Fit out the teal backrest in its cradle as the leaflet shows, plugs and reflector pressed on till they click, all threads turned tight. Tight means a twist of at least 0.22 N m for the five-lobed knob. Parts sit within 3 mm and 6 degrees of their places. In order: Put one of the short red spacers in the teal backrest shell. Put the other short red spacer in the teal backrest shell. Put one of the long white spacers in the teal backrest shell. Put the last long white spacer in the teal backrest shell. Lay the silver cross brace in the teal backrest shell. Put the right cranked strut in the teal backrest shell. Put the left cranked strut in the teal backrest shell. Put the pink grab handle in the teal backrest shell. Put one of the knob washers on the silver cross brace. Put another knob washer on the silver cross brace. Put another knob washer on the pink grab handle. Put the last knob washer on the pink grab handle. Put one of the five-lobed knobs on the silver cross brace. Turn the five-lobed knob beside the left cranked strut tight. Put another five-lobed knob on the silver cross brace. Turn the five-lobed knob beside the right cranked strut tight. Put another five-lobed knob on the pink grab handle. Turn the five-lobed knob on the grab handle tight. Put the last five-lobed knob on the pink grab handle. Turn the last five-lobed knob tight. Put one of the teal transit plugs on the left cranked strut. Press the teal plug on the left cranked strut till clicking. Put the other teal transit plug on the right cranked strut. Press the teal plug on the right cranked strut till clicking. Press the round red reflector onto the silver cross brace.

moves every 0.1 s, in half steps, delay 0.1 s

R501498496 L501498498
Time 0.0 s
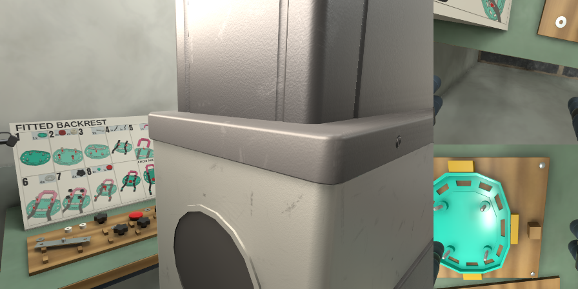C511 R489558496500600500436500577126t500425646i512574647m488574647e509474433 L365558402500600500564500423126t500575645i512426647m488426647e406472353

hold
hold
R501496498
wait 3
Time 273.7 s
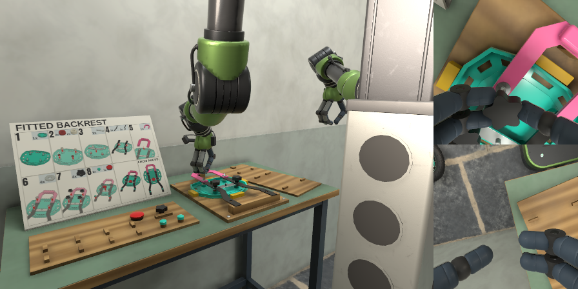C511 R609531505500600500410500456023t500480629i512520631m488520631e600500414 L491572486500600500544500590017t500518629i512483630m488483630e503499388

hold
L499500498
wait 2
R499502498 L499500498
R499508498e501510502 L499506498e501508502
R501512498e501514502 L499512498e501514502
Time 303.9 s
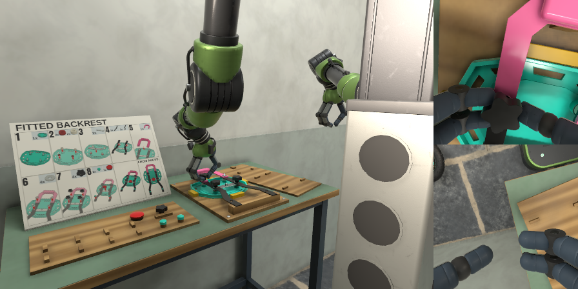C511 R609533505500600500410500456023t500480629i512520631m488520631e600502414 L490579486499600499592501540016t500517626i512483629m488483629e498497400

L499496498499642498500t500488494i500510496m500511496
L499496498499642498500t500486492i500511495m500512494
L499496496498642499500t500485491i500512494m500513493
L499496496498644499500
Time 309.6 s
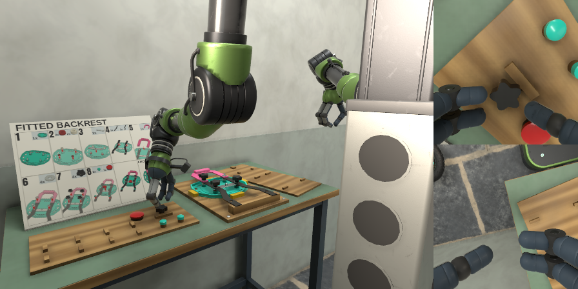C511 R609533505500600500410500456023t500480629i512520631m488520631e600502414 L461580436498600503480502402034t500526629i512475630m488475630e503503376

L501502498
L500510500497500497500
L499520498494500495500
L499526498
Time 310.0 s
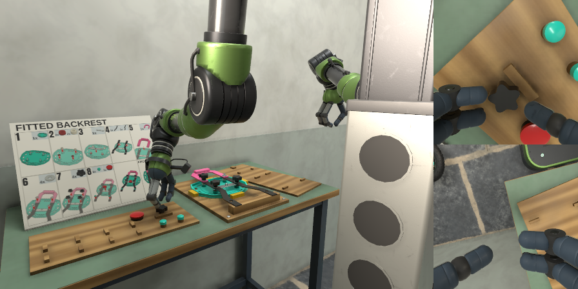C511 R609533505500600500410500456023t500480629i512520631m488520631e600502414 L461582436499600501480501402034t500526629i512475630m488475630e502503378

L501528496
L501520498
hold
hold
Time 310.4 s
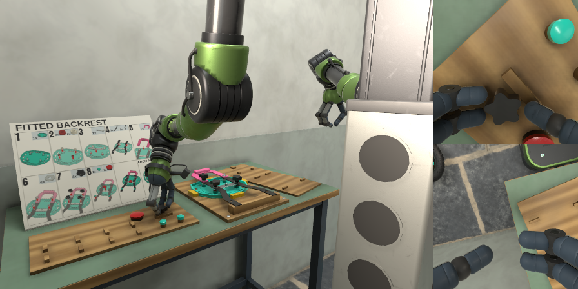C511 R609533505500600500410500456023t500480629i512520631m488520631e600502414 L461585436500600500480500402033t500526629i512475630m488475630e501502379

Lt500496500i500504500m500504500
Lm500505500
Lt500496500i500505500
Lt500496500i500505500m500505500
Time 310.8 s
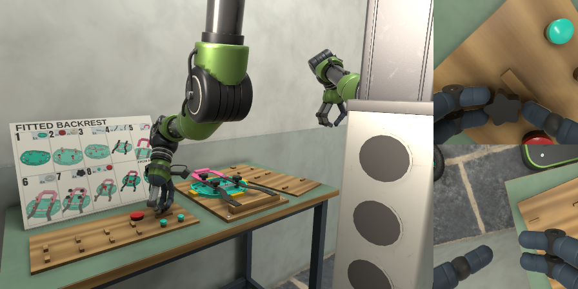C511 R609533505500600500410500456023t500480629i512520631m488520631e600502414 L462585436500600500480500402025t500521629i512479630m488479630e501502380

Lt500496500i500504500m500505500
Lt500496500i500505500m500505500
Lt500501500i500505500m500505500
Li500505500m500501500
Lt500498499i500501499m500501499
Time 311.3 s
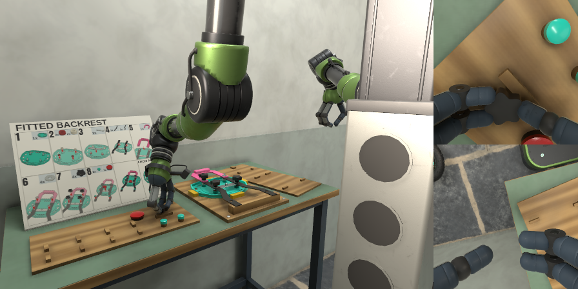C511 R609533505500600500410500456023t500480629i512520631m488520631e600502414 L462585436500600500480500402020t500520629i512484631m488483631e501502380

Lt500493497i500501498m500502498
Lt500491496i500503498m500504498
L499498498t500493497i500504498
L499496498m500505498
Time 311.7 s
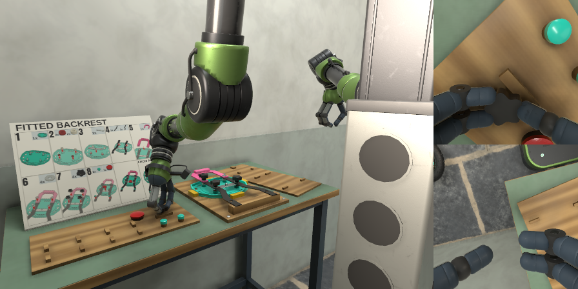C511 R609533505500600500410500456023t500480629i512520631m488520631e600502414 L462585436500600500480500402018t500518628i512483630m488483630e501502379

Li500505498
hold
hold
L501464498511504501500
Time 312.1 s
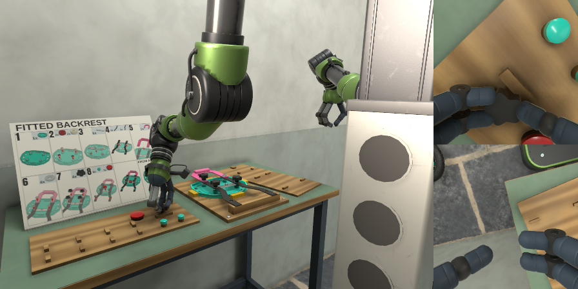C511 R609533505500600500410500456023t500480629i512520631m488520631e600502414 L461585436500600500480500402018t500518628i512483630m488483630e501502379

L504430501522506504500
L519400515542488509500
L537394535555460511500
L555418559557420504500
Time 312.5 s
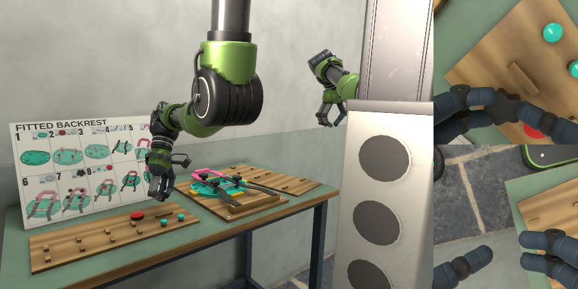C511 R609533505500600500410500456023t500480629i512520631m488520631e600502414 L464572439495598519485518403017t500518628i512483630m488483630e507503368

L566450577550390492500
L572476589533370476500
L573486593515362464500
L574488597493364456500
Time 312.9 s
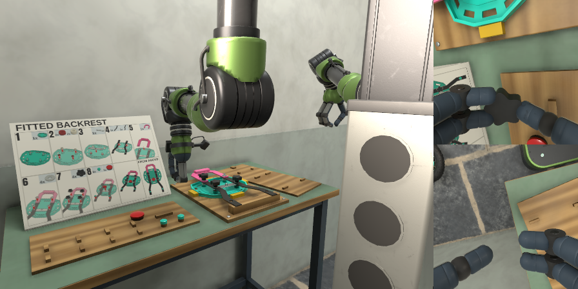C511 R609533505500600500410500456023t500480629i512520631m488520631e600502414 L475565453483593534550538422017t500518628i512483630m488483630e507503368

L574486597475374451500
L572486598463390452500
L572484598460402455500
L574484595472402467500
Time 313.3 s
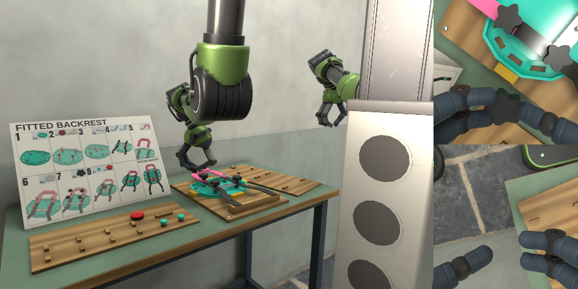C511 R609533505500600500410500456023t500480629i512520631m488520631e600502414 L488563471495600505597506476017t500518628i512483630m488483630e501501388

L576484595486396481500
L575486593496388493500
L574486591501386498500
L571488586501390498500
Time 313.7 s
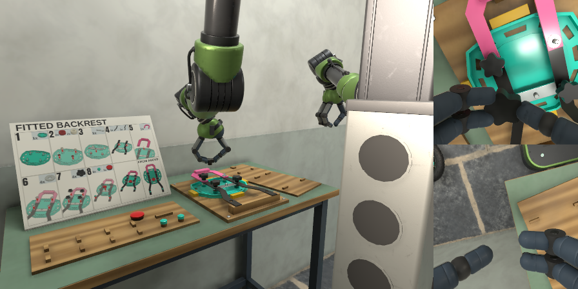C511 R609533505500600500410500456023t500480629i512520631m488520631e600502414 L499561485499600499595501530017t500518628i512483630m488483630e501499396

L565490579504400499500
L551492566504418499500
L537492550504440499500
L521494529504464499500
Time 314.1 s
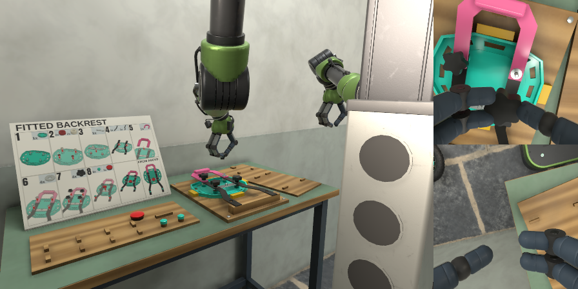C511 R609533505500600500410500456023t500480629i512520631m488520631e600502414 L509559498500600499566500575017t500518628i512483630m488483630e505498399

hold
Lt500495499
hold
hold
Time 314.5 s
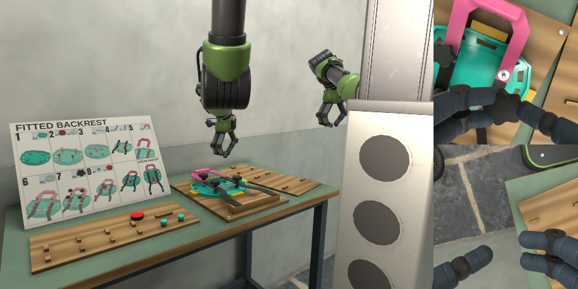C511 R609533505500600500410500456023t500480629i512520631m488520631e600502414 L510559499500600500563500578018t500518629i512483630m488483630e505498399

hold
R499504498 L501504498
R499516498e501518502 L501516498e501518502
R499534498e501536502 L501534498e501536502
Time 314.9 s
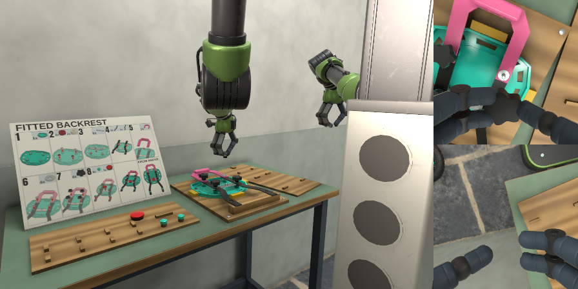C511 R609535505500600500410500456023t500480629i512520631m488520631e600503414 L510560499500600500563499578018t500518629i512483630m488483630e505498399

R499552496e500552500 L499552498e501550502
R499558498e500554500 L499558498e501554502
R499558498e499554498 L499558498e501552502
R501546498e501554502 L499546498e501552502
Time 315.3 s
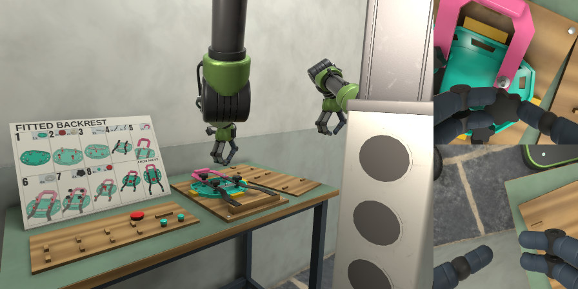C511 R609544505500600500410500456023t500480629i512520631m488520631e600511414 L510569499500600500563500578018t500518629i512483630m488483630e505507399

R501528498e499542504 L499528498e500540500
hold
hold
hold
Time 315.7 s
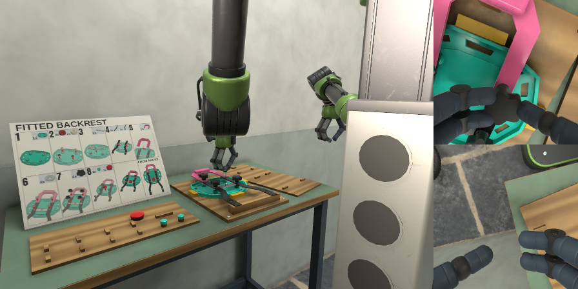C511 R609547505500600500410500456023t500480629i512520631m488520631e600517415 L510573499500600500563500578018t500518629i512483630m488483630e505512399

R499500496
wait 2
L499500496
L497502497
L496504495
L497508497
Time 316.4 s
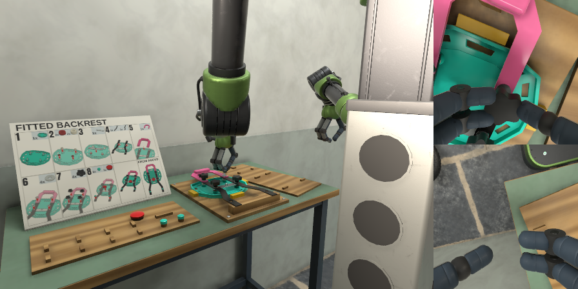C511 R609547505500600500410500456023t500480629i512520631m488520631e600516414 L509573499500600500563500578018t500518629i512483630m488483630e505512399

L499510496
L499512498
L499512498
hold
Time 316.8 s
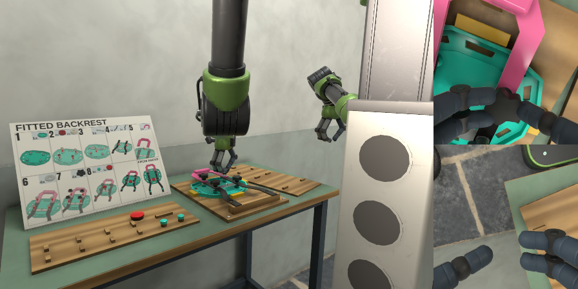C511 R609547505500600500410500456023t500480629i512520631m488520631e600516414 L509575499500600500563499578017t500518629i512483630m488483630e505512399

Lt500494497i500506498m500505498
L501498498
hold
hold
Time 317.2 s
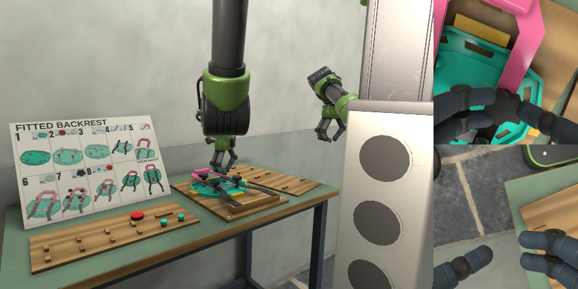C511 R609547505500600500410500456023t500480629i512520631m488520631e600516414 L509575499500600500563500578017t500518629i512483630m488483630e505512399

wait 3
Lt500497499i500503499m500503499
Lt500500499i500501500m500501500
Lt500502500i500499500m500499500
Lt500503500i500497500m500497500
Lt500504500i500496500m500496500
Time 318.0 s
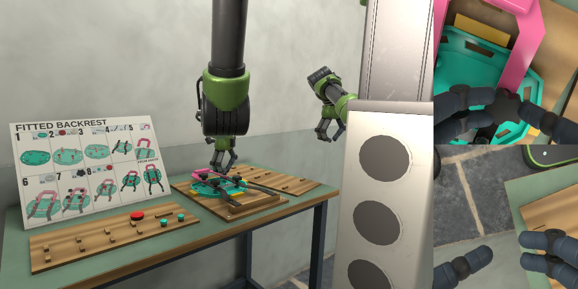C511 R609547505500600500410500456023t500480629i512520631m488520631e600516414 L509575499500600500563499578021t500520629i512482630m488482630e505512399

L499500496t500508500i500491500m500491500
Lt500506500i500491500
Li500491500m500495500
L499498498i500497500
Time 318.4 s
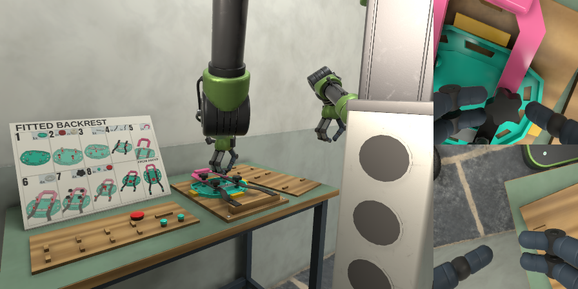C511 R609547505500600500410500456023t500480629i512520631m488520631e600516414 L509575498500600500563500578036t500527629i512473630m488474631e505512399

Li500501500
L499500498
L499506498
L499508496
hold
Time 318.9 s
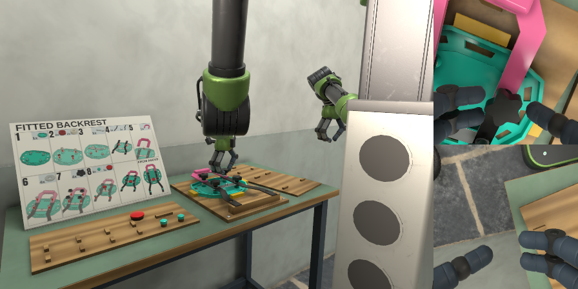C511 R609547505500600500410500456023t500480629i512520631m488520631e600516414 L509576498500600500563500578037t500527629i512473630m488473631e505512399

hold
hold
Lt500495500i500505500m500505500
L502498499
Lt500495500i500505500m500505500
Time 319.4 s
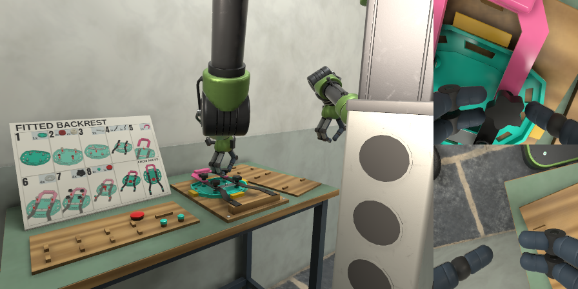C511 R609547505500600500410500456023t500480629i512520631m488520631e600516414 L509576498500600500563500578028t500523629i512478630m488477631e505512399

Lt500495500i500505500m500505500
Lt500495500i500505500m500505500
Lt500495500i500505500m500505500
Lt500501500i500505500m500505500
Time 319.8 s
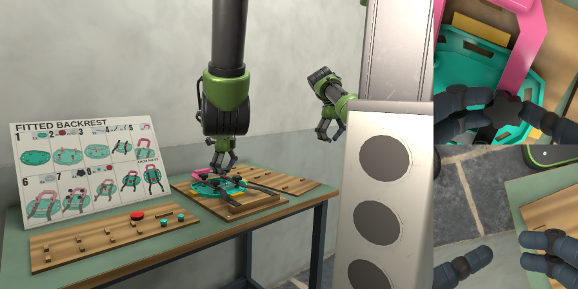C511 R609547505500600500410500456023t500480629i512520631m488520631e600516414 L509576499500600500563499578020t500519630i512481631m488482631e505512399

Li500505500m500501500
Li500506500
Lt500499499i500501499m500501499
Lt500496498i500502498m500503499
Lt500493497i500504497m500505498
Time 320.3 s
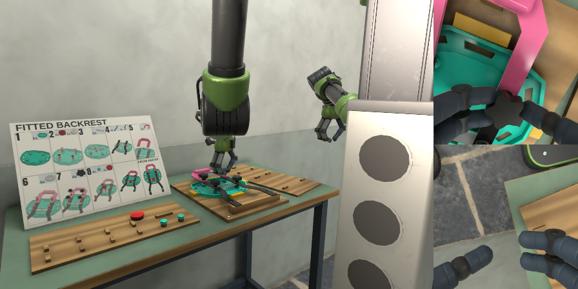C511 R609547505500600500410500456023t500480629i512520631m488520631e600516414 L509576499500600500563500578019t500519629i512483631m488484631e505512399

Lt500492497i500506497m500506498
hold
Lt500495498i500505498m500505498
Lt500497498m500504498
Lt500496498
Lt500495498m500505498
Li500506498
Lt500494497i500506497
L501498498498508501500t500493496i500507497m500506497
L501498498499546502500t500491495i500508496m500508496
L501498498499592502500
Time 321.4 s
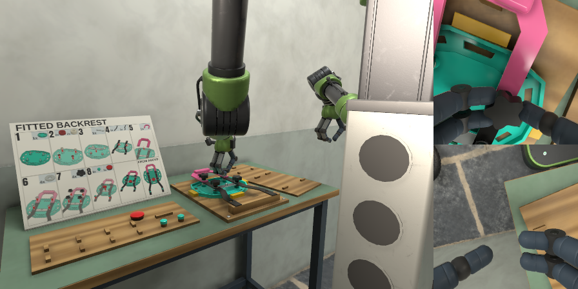C511 R609547505500600500410500456023t500480629i512520631m488520631e600516414 L509576499500600500565500576017t500518629i512484631m488484630e505511400

L501498498500626500500t500492496m500507497
L501498498499640498500t500494497i500506497m500506497
L501498496499644498500t500494498m500506498
L501498496499646498500t500493497i500507497
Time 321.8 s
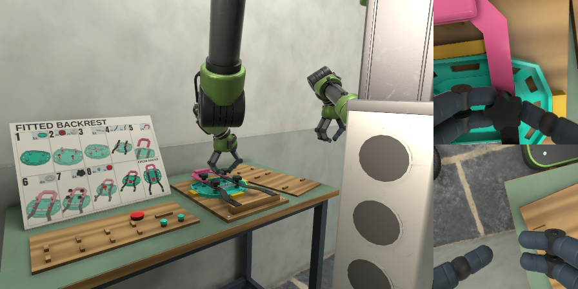C511 R609547505500600500410500456023t500480629i512520631m488520631e600516414 L509577498499600500599501517017t500518628i512484630m488484630e502505413

L501498496499646498500t500492496m500507497
L501498496498646499500t500491495i500508496m500508496
L499498496498644499500t500492497m500507497
L499498496498644499500t500491496m500508496
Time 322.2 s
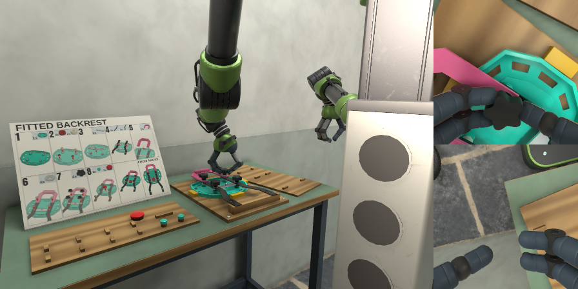C511 R609547505500600500410500456023t500480629i512520631m488520631e600516414 L509577498499600501571501430017t500518628i512484630m488484630e503495428

L499496496498644501500
L499496496498646501500
L499496498498646501500
L499498498498646501500
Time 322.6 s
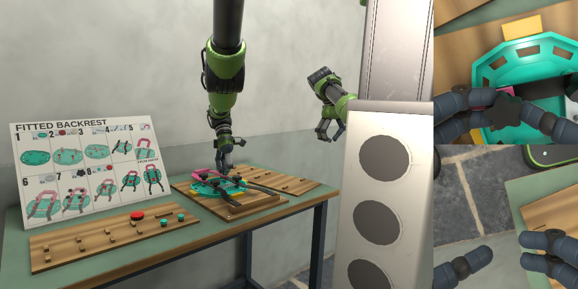C511 R609547505500600500410500456023t500480629i512520631m488520631e600516414 L509577498500600500495500400016t500518628i512484630m488485630e509488435

L499498498500646500500
L499498498501646502500
L499498498502646501500
L500498500502646501500
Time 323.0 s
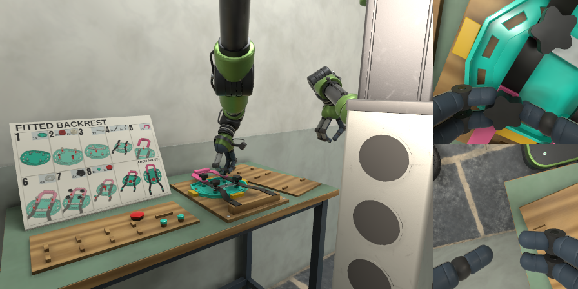C511 R609547505500600500410500456023t500480629i512520631m488520631e600516414 L509577498501600499430500429016t500518629i512484630m488485630e514495427

L500498500502646501500
L500498500502646501500
L500498500502646501500
L500498500502648501500
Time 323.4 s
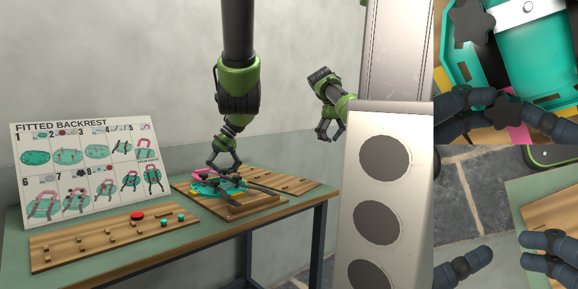C511 R609547505500600500410500456023t500480629i512520631m488520631e600516414 L509577498501600499400501505016t500518629i512484630m488485630e514506412

L500498500502648499500
L502498499504646499500
L502498499504640499500
L502498499504632499500t500492496i500507497m500507497
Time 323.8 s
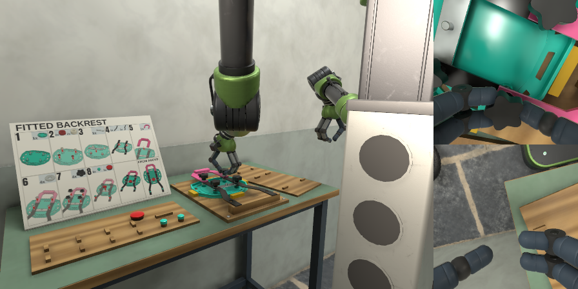C511 R609547505500600500410500456023t500480629i512520631m488520631e600516414 L509577498500600497437502578016t500518628i512484630m488485630e511512399

L502498499506598498500t500496498i500503499m500503499
Lt500501500i500499500m500499500
L502498499504518499500t500502500i500498500m500498500
L502498499502496499500t500503500i500497500m500497500
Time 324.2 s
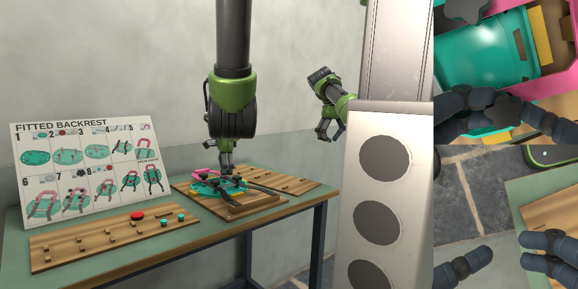C511 R609547505500600500410500456023t500480629i512520631m488520631e600516414 L509577498499600499485500599019t500520629i512483631m488483630e509513395

L499498498502464499500t500503500i500496500m500496500
L499498498502426499500t500508500i500490500m500490500
L499498498500390500500t500506501i500489500m500492500
L500498500501368502500i500491499
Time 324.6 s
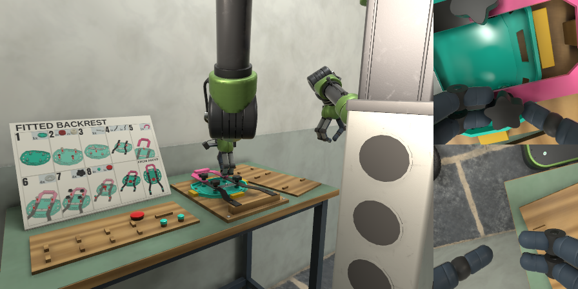C511 R609547505500600500410500456023t500480629i512520631m488520631e600516414 L509577498500600499461501592032t500526629i512477631m488477630e510512397

L500498500502358501500i500498499
L498496501503354503500i500501500
L498496499502354501500
L498496499501354502500
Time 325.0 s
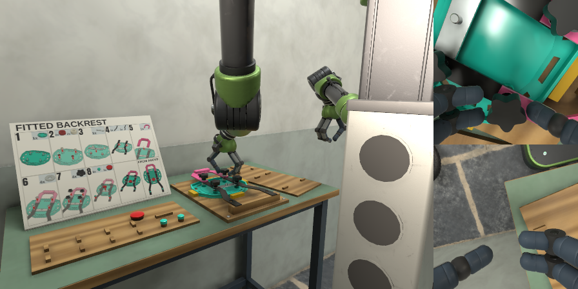C511 R609547505500600500410500456023t500480629i512520631m488520631e600516414 L509577498501600500406501535037t500528630i512472630m488474630e514507409

L499498498501354502500
L499496498499354502500
L499496496498354501500
L498496494500354500500
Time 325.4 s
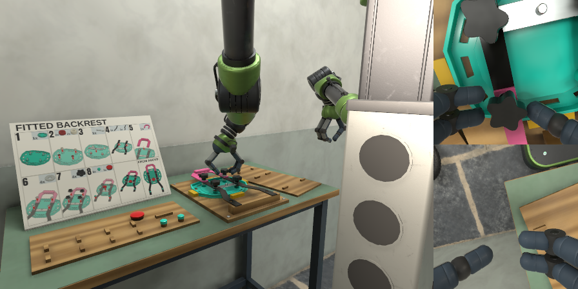C511 R609547505500600500410500456023t500480629i512520631m488520631e600516414 L509577499500600501412500453037t500528630i512473630m488474630e514496426

L498496494500354500500
L498496494500354500500
L499496496500354500500
L499498496500354500500
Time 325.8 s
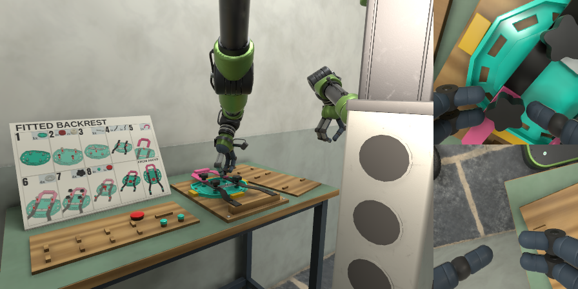C511 R609547505500600500410500456023t500480629i512520631m488520631e600516414 L509577498500600501477501403037t500528630i512473630m488474630e510488435

L499498496500354500500
L499498496499352498500
L501498496499352498500
L501498496501354498500
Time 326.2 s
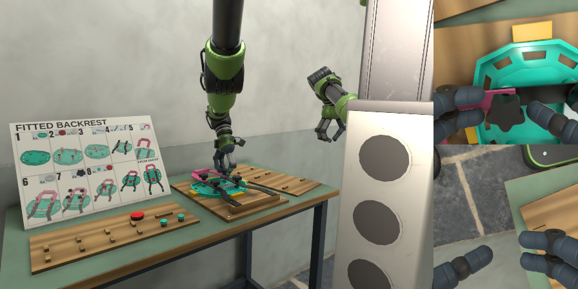C511 R609547505500600500410500456023t500480629i512520631m488520631e600516414 L509577498499600500566501425037t500528630i512473630m488474630e504493430

L501498496502354499500
L501498496502354499500
L501498498502354499500
L501498498502354499500
